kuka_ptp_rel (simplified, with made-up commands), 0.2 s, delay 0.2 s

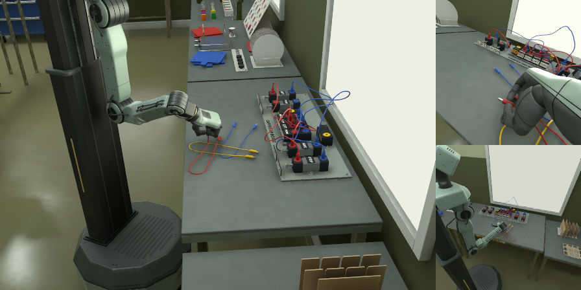R joints 12 -8 124 41 -100 -30, 408 93 28, -23 28 -93, 78 62 0, 0, tips 22 41 128, 25 67 131, 8 53 80, -13 50 71. Torso joints 635. Base. Camera 1142 -1300 906, -38 77 -51, 91 42 -4

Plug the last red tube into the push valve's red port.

PTP_REL {A1 -3.83, A2 5.35, A3 0.98, A4 -2.43, A5 -1.12, A6 2.12}
GRIP(0.0)
SET_thumb({thumb_x 0.0, thumb_y 1.0, thumb_z -1.0})
SET_index({index_x 0.1, index_y -1.2, index_z -1.1})
SET_middle({middle_x 0.0, middle_y -0.1, middle_z -3.2})
SET_ring({ring_x 0.0, ring_y 1.1, ring_z -2.7})
